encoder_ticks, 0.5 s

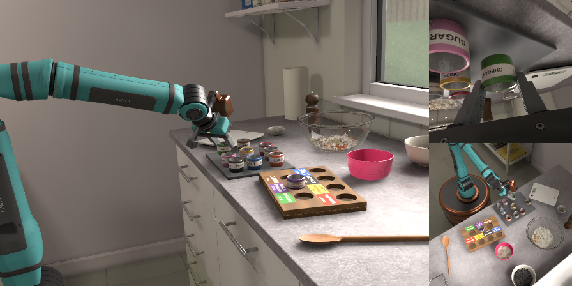R joints 14 -10 116 40 44 -62, 671 -53 66, 64 30 -71, -43 90 0, 43. Camera -75 -1156 410, 52 81 -25, 83 -56 -7
2213,1935,3366,2507,2553,1347,43

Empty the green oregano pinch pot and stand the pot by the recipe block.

2210,1992,3212,2414,2588,1502,36
